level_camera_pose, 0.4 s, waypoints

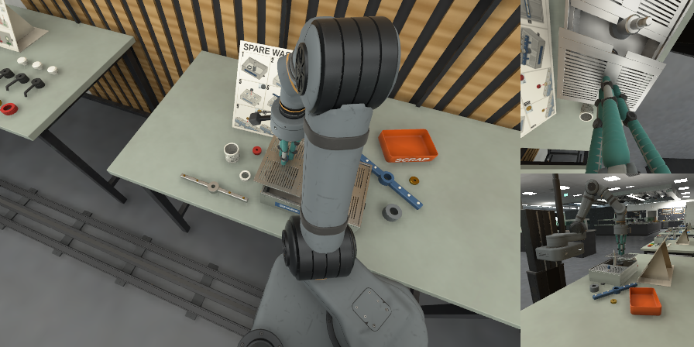R 75 624 411, 0 100 0, 63 0 -78, 17. Base. Camera 1580, 0 87 49, 100 0 0
R519656353500600500563500422017 B500500500

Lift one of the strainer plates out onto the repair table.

R517640353500600500563500422000
